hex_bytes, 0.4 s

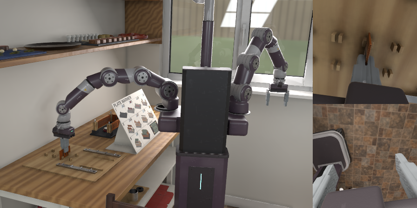R 721 481 1867, 0 100 0, 100 0 -9, 94. L -454 668 1554, 0 100 0, 93 0 -36, 2. Base. Camera 717, 1 26 97, 100 -2 0

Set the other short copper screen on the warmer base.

7FE7FB7FD8008008000007F07F34708247E97FFFFF800800800
